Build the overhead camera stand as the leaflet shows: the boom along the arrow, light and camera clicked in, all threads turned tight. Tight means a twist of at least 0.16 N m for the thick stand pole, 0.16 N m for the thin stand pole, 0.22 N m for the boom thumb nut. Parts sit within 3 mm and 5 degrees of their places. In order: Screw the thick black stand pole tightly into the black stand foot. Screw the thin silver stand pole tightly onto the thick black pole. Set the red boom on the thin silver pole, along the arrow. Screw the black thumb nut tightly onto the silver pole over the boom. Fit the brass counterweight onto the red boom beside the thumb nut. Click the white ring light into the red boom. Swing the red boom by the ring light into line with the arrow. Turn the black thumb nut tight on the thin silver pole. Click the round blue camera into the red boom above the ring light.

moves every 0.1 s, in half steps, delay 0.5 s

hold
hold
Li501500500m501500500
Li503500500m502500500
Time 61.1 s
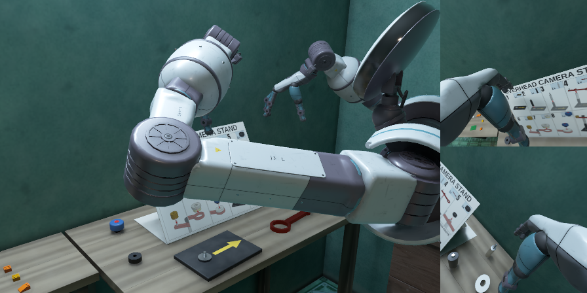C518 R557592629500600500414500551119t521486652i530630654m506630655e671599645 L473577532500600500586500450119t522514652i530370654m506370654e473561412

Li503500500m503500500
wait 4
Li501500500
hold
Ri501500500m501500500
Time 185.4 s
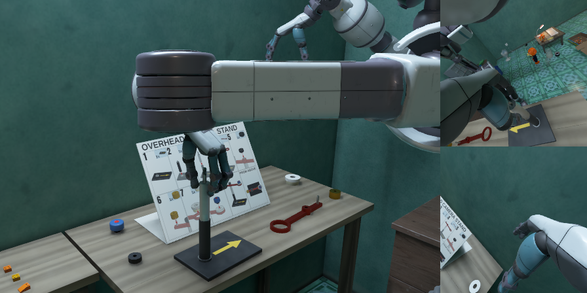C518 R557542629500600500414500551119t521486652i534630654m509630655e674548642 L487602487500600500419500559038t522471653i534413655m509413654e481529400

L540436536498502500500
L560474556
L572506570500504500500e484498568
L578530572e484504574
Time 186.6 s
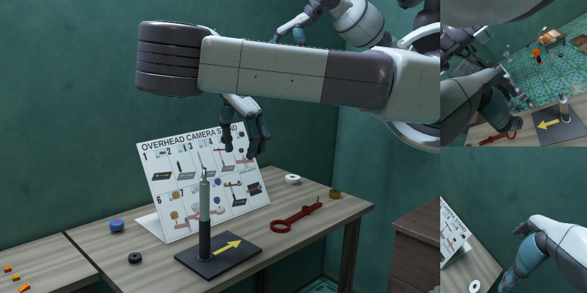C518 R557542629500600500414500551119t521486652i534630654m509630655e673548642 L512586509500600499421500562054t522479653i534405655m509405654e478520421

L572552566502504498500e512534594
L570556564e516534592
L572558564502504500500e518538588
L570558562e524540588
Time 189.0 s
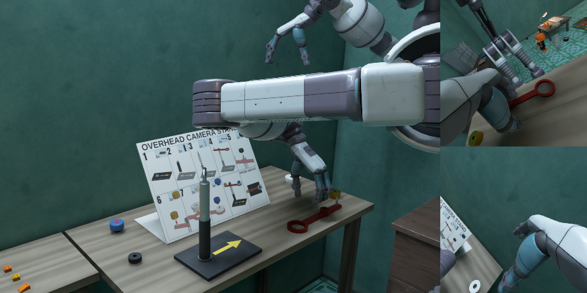C518 R557542629500600500414500551119t521486652i534630654m509630655e673548642 L568641560500600500428500569054t522479653i534405655m509405654e495554494

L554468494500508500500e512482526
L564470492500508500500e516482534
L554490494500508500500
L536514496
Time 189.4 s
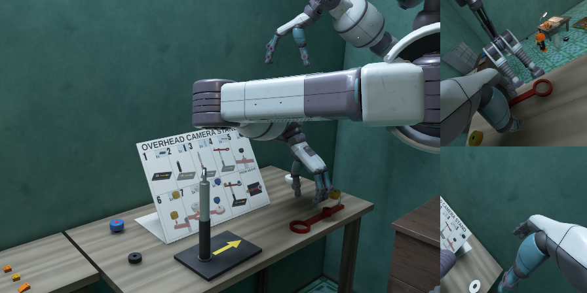C518 R557542629500600500414500551119t521486652i534630654m509630655e673548642 L568641560500600500428500569054t522479653i534405655m509405654e495554494

L514526498
L504524498
L500516500
L502510500
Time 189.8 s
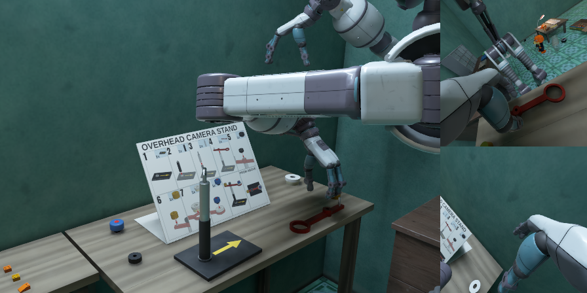C518 R557542629500600500414500551119t521486652i534630654m509630655e673548642 L579635558500600500431500573054t522479653i534405655m509405654e497552498

L500506500
L500504500
hold
hold
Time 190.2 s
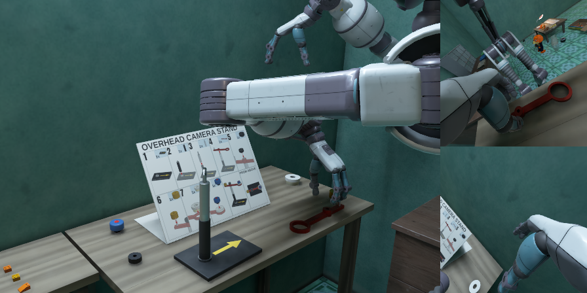C518 R557542629500600500414500551119t521486652i534630654m509630655e673548642 L582640558500600500432500574054t522479653i534405655m509405654e499554501

hold
hold
L508514500500502500500
L514530498e512512510
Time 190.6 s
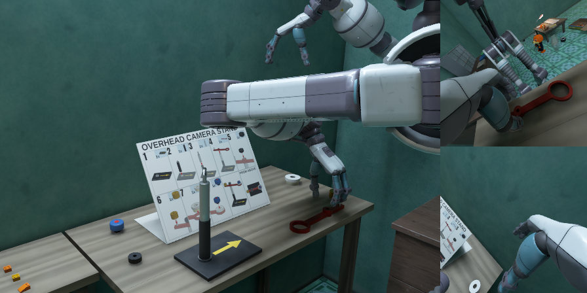C518 R557542630500600500414500551119t521486652i534630654m509630655e673548642 L582641558500600500432500574054t522479653i534405655m509405654e499556501

L512544498
L504548500
L502540498
L498524500
L498510500
L500506500
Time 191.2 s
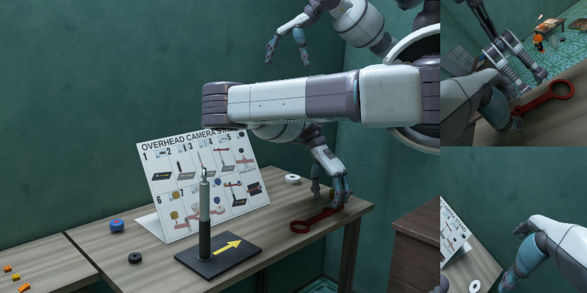C518 R557542629500600500414500551119t521486652i534630654m509630655e673548642 L583644558500600500433500574054t522479653i534405655m509405654e500557502

hold
hold
hold
Lt500496500i500504500m500503500
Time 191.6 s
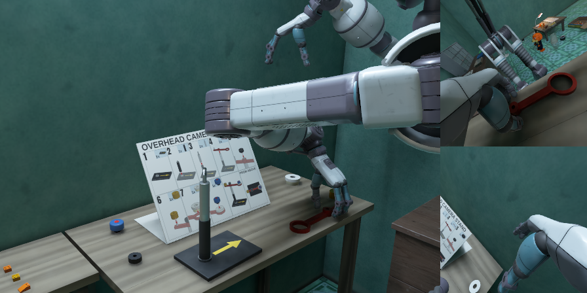C518 R557542630500600500414500551119t521486652i534630654m509630655e673548642 L584652558500600500433500574054t522479653i534405655m509405654e502562502

Lt500494500i500505500m500505500
Li500506500m500505500
Lt500496500i500506500m500505500
Lt500497500i500506500m500505500
Lt500497500i500506500m500505500
Lt500496500i500506500m500505500
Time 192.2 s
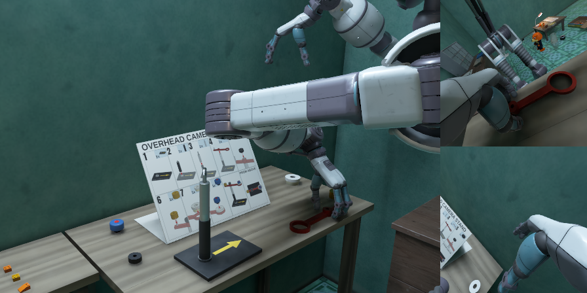C518 R557542629500600500414500551119t521486652i534630654m509630655e673548642 L584653558500600500433500574052t522478653i534406655m509406654e502562502

Li500506500m500505500
Lt499496500i500506500m500505500
Lt499496500i500506500m500505500
Lt500496500i500506500m500505500
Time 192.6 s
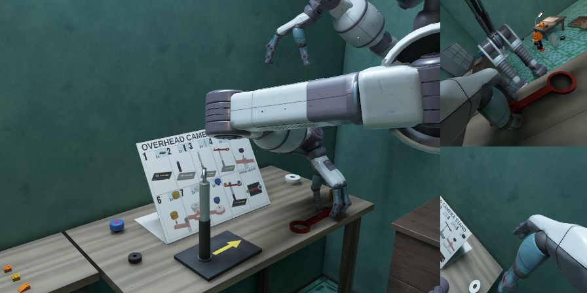C518 R557542629500600500414500551119t521486652i534630654m509630655e673548642 L584653558500600500433500574039t522472653i534414655m509413654e502562502

Lt500495500i500501500m500505500
Lt500499500i500502499m500501500
Lt501487497i499507498m500504498
Lt502475492i498513495m499510495
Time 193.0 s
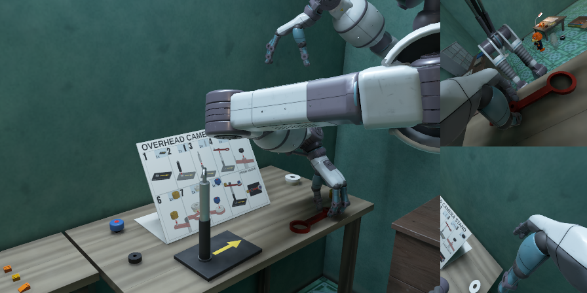C518 R557542629500600500414500551119t521486652i534630654m509630655e673548642 L584653558500600500433500574028t522468653i534421655m509419654e502562502

Lt503467488i497517494m499514493
L500488498500498500500t503469489
L500462498500494500500t504469489i497517494m499515493e488474496
L492434494500480500500e472458476
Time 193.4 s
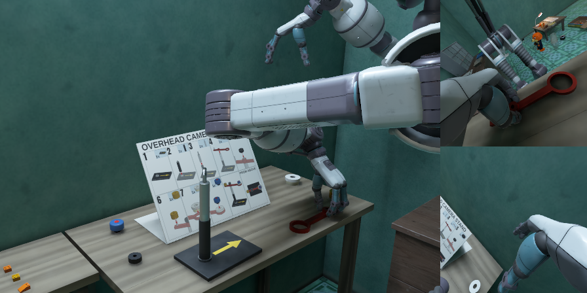C518 R557542629500600500414500551119t521486652i534630654m509630655e673548642 L584652558500600500433500574023t521466654i534424655m509422655e502562502

L478410484500464500500e452448446
L462400474500450500500e436444414
L450404462500442500500e432444392
L442412456500436498500e434446374
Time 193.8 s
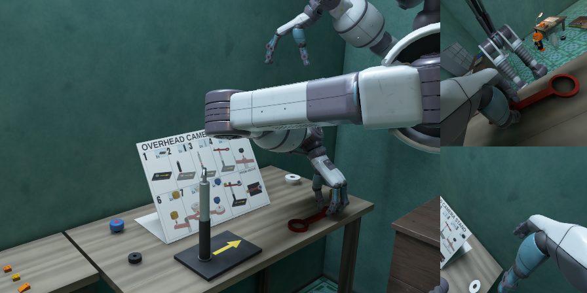C518 R557542630500600500414500551119t521486652i534630654m509630655e673548642 L584651558500600500432500573019t520463653i534426654m509423654e502562502

L436418454500432498500e437446358
L432422450498430498500e447446350
L428426448498428498500e457442340
L426430446500426500500e471440338
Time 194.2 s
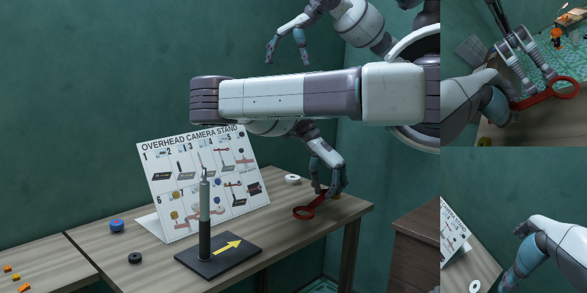C518 R557542630500600500414500551119t521486652i534630654m509630655e673548642 L579633554499600500415499552018t520463653i534426655m508423654e493552492

L426436444500424500500e483442332
L424438444500422500500e497440334
L422440442500422498500e511442334
L422442442500422498500e523444336
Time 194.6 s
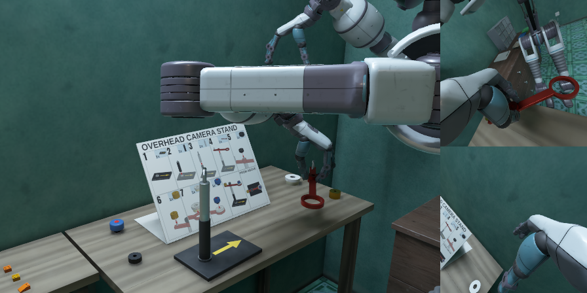C518 R557542630500600500414500551119t521486652i534630654m509630655e673548642 L565616544500600500400500507018t520463653i534426655m508423654e480540464

L420442442500420500500
L420446440498420500500
L420450440498422500500
L418450440500422500500e556474372
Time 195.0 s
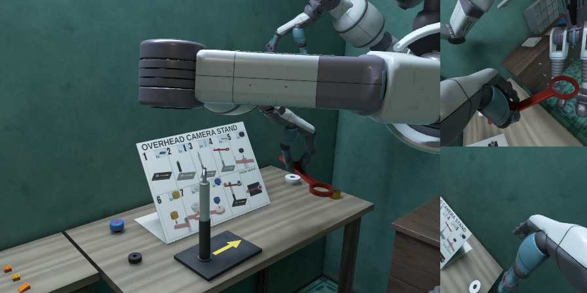C518 R557542629500600500414500551119t521486652i534630654m509630655e674548642 L550603533499600500411500454018t520463653i534426655m508423654e477528430

L416452440500422502500
L416454440498424502500
L414456440498428500500
L412462438498430500500e552506420
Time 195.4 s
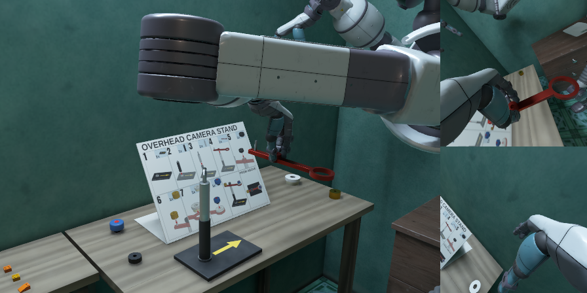C518 R557542629500600500414500551119t521486652i534630654m509630655e674548642 L533592520500600500450500413018t520463653i534426655m508423654e483518397

Re504496500 L410466436498432502500e546508432
L410470436498436502500e542514446
L410478436498440502500e538514450
L420496442498448502500
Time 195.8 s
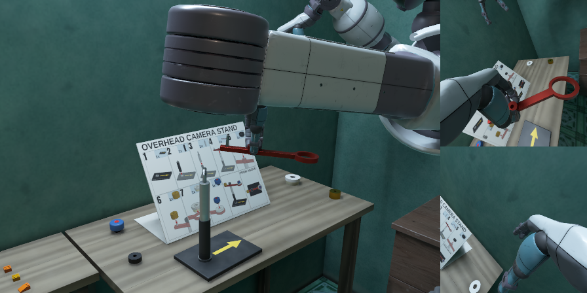C518 R557542629500600500414500551119t521486652i534630654m509630655e673549642 L516582508500600501502501400018t520463653i534426655m508423654e495515372

L438516456498460502500
L462530474496474500500t506469489m500515494
L482532490
L496528498
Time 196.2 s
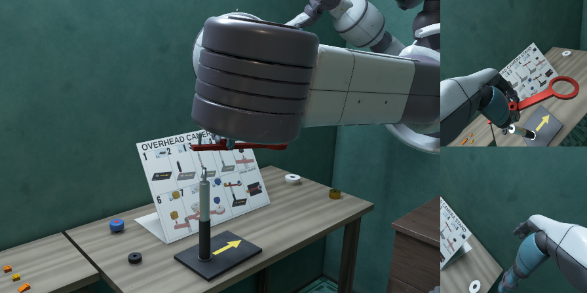C518 R557542629500600500414500551119t521486652i534630654m509630655e673548642 L498575495501600501548501412018t520463653i534426655m508423654e506518357

L500520500
L502512500
hold
L500502500
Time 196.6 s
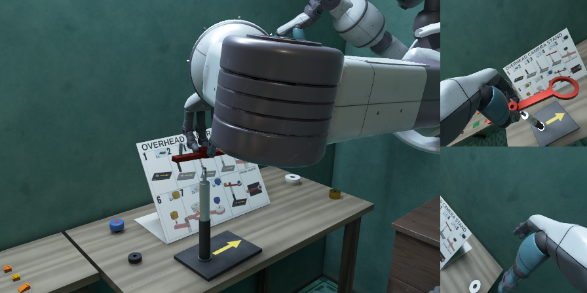C518 R557542629500600500414500551119t521486652i534630654m509630655e674548642 L487579486501600501568500427018t521463653i534426655m509423654e511522351

hold
hold
hold
L502500500504494498500
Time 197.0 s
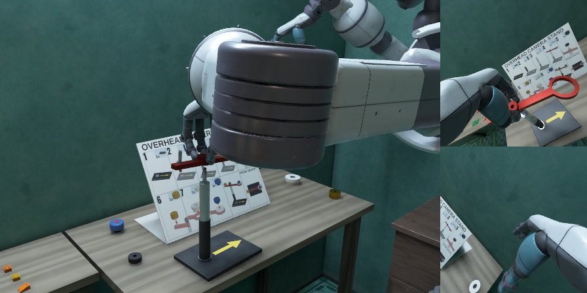C518 R557542629500600500414500551119t521486652i534630654m509630655e674548642 L487583486500600500568500427018t521463653i534426655m509423654e510523351

L502500502508490496500
L500502502510488496500
L500502502510488496500
L502506500
L500510500
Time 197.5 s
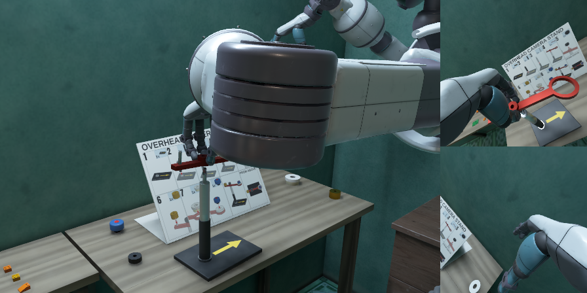C518 R557542629500600500414500551119t521486652i534630654m509630655e674548642 L487583486500600500568500427018t521463653i534426655m509423654e510523351

L500514500
L500514500
L500510500
L500506500
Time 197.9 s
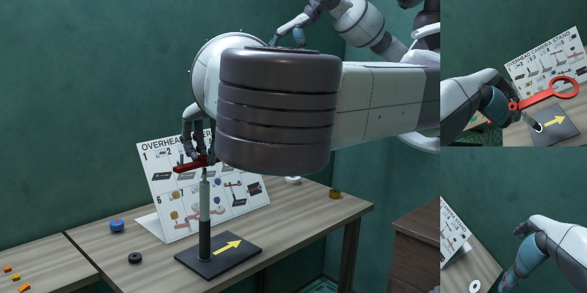C518 R557542629500600500414500551119t521486652i534630654m509630655e674548642 L487583487503600506574502433018t521463653i534426655m509423654e511524350

hold
hold
hold
L500512500
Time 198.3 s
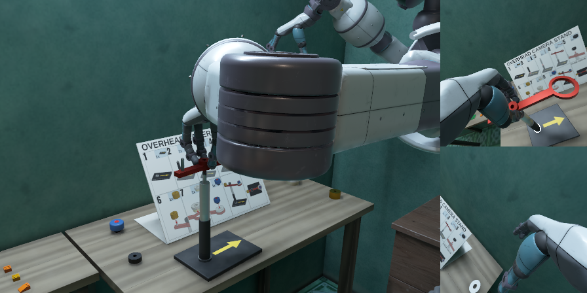C518 R557542630500600500414500551119t521486652i534630654m509630655e674548642 L487586487503600507574502433018t522463653i534426655m509423654e511525350

L500524498
L500532498
L500528500
L500524500e498500500
L500516500e498496504
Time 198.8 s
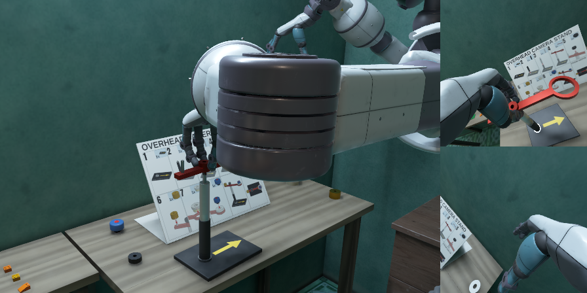C518 R557542629500600500414500551119t521486652i534630654m509630655e674548642 L487587487503600507574502433018t522463653i534426655m509423654e511525350

L500508500
hold
hold
hold
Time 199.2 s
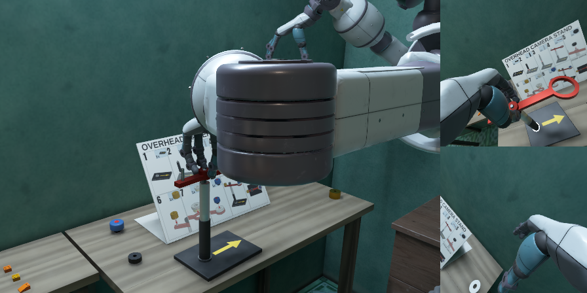C518 R557542629500600500414500551119t521486652i534630654m509630655e674548642 L487593487503600506574502433018t522463653i534426655m509423654e511527350

L500502500t502484495i498508497m499508497
Lt500501500i500501500m500501500
Li500499500m500499500
hold
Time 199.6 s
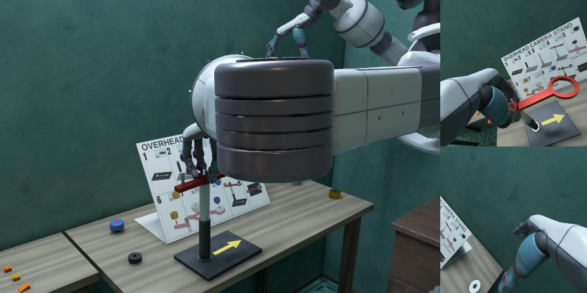C518 R557542629500600500414500551119t521486652i534630654m509630655e673548642 L487595487503600507574502433018t522463653i534426655m509423654e511526350

Lt500499500i500499500m500499500
L500500500t500500499i500499500m500499500
Lt500504500i500495500m500495500
Lt500508500i500487500m500490500
Lt500509500i500487500m500490500
Lt500505500m500494500
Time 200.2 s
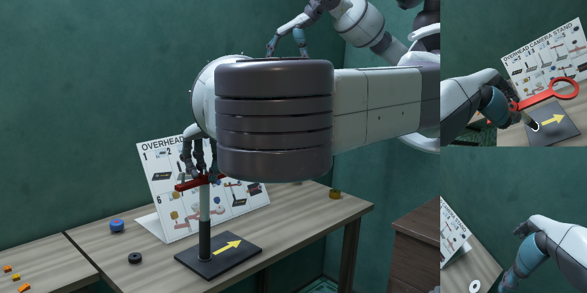C518 R557542630500600500414500551119t521486652i534630654m509630655e673548642 L487595487503600507574502433022t522466653i534425655m509422654e511526350

Lt500501500i500497500
hold
hold
hold
